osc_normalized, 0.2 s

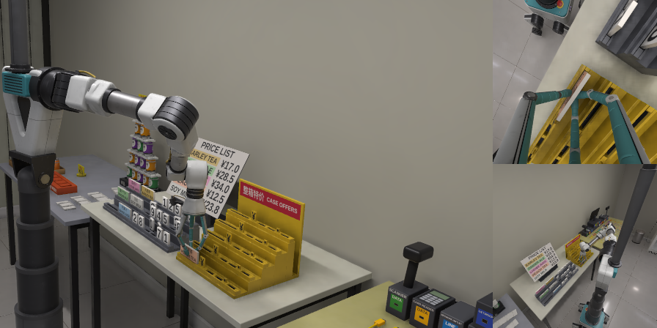R 320 -440 48, -3 2 -100, 97 -23 -4, 3, tips 0 -13 199, 3 3 198, -6 3 198. Base. Camera -898 -1525 774, 79 56 -24, 59 -80 6

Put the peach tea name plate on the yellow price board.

[-0.001, 0.001, 0.003, 0.000, 0.000, 0.000, 1.00, 0.000, -0.026, 0.012, 0.030, 0.023, 0.021, -0.033, 0.020, 0.017, 0.000, 0.000, 0.000]
